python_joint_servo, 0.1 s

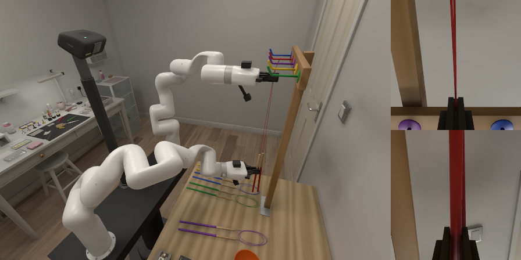R joints 45 46 7 85 -144 44 -31, 621 232 199, 90 43 -8, -43 90 0, 8. L joints 51 -21 -34 104 -95 23 -98, 622 256 680, 100 9 0, -9 100 0, 0. Camera 663 -493 898, -38 75 -54, 90 43 -5
right.servo_j([0.777, 0.809, 0.127, 1.486, -2.509, 0.776, -0.543])
right.gripper.move(0.008)
left.servo_j([0.890, -0.363, -0.601, 1.822, -1.652, 0.397, -1.707])
left.gripper.move(0.000)

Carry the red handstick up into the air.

right.servo_j([0.794, 0.675, 0.129, 1.653, -2.450, 0.808, -0.557])
right.gripper.move(0.000)
left.servo_j([0.877, -0.446, -0.529, 1.877, -1.622, 0.465, -1.762])
